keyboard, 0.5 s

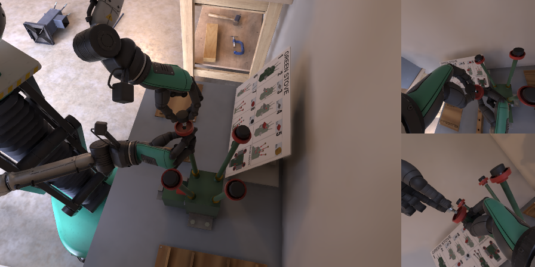R -11 540 307, 77 2 64, 63 -18 -75, 0, tips 16 45 122, 24 49 125, 5 41 118, -10 43 56, -22 42 51. L -33 463 309, 11 98 -15, -94 5 -34, 20, tips 16 -30 124, 24 -65 125, 7 -65 125, -10 -43 56, -22 -42 51. Base. Camera 883, 2 87 49, 100 -2 0

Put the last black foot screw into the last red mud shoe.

R> thumb 0 -1 0 L> a1 f11 s2 x15
